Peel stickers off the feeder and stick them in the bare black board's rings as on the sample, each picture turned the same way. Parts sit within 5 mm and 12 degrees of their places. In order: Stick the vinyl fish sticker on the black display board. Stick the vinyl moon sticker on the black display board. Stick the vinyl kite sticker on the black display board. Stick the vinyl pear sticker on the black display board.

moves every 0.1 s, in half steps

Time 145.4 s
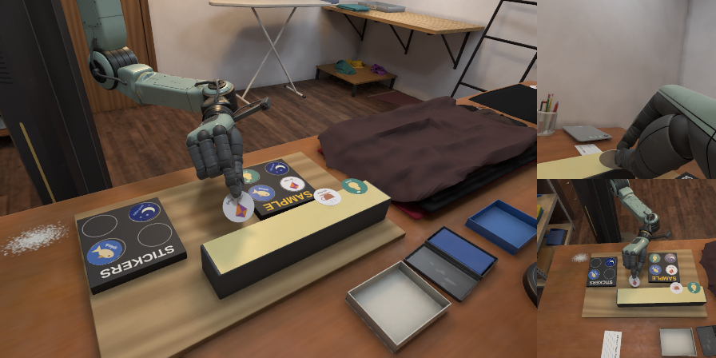C535 R490584362532564430470437428000t519548648i522563650m508553577r486551569e402568467

R445498492503486533500t502511497i502489496
R447498491503486536500t502512496i502488496
R447498491503488536500t502514495i502487495r500500499
R447500491502488534500
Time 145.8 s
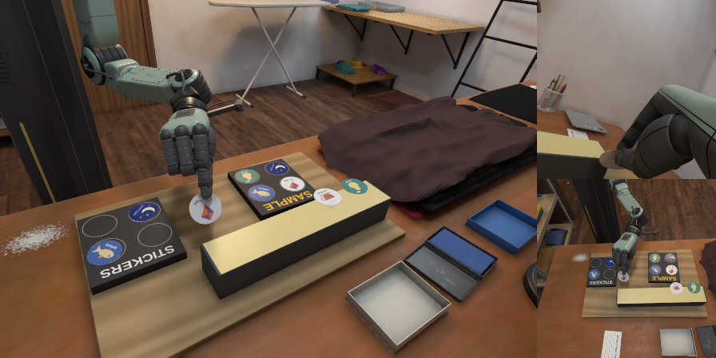C535 R477584361521573435496434425000t519549648i522563650m508554576r486552568e394567473

R445502492502488534500
R445500492502490534500
R445502492500490536500
R449510494499490534500
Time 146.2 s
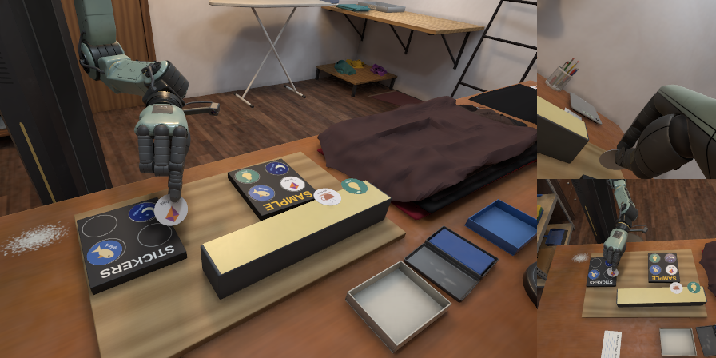C535 R464584359506578437520437425000t519549648i522563650m508554576r486552567e391566479

R463532496499494524500
R482546496500496513500
R493534501t502510497i502489496
R498512501t502506498i501493497m500500499
